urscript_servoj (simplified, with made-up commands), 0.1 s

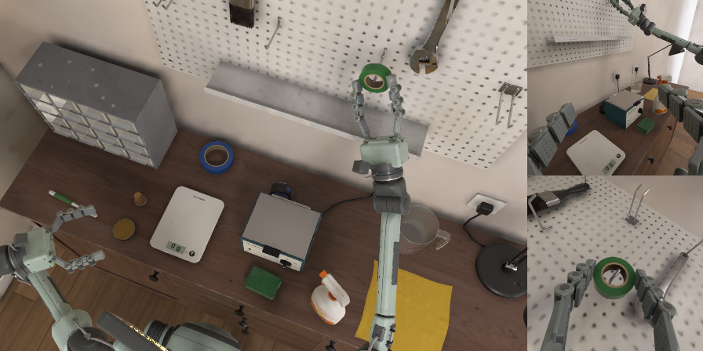R joints -43 141 63 59 -104 -23 6, 739 -238 665, 64 46 61, 5 -82 57, 60. L joints 54 59 35 130 -66 87 33, 329 245 397, 67 -74 -7, -72 -66 20, 116. Torso joints 281. Camera 142 -235 1442, 39 15 -91, 36 -93 0
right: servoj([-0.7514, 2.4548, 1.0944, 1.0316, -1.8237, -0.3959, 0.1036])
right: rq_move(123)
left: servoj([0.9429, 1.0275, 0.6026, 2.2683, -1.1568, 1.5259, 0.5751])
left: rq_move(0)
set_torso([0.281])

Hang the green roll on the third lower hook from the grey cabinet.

right: servoj([-0.7785, 2.4684, 1.0929, 1.0054, -1.8149, -0.4160, 0.0944])
right: rq_move(154)
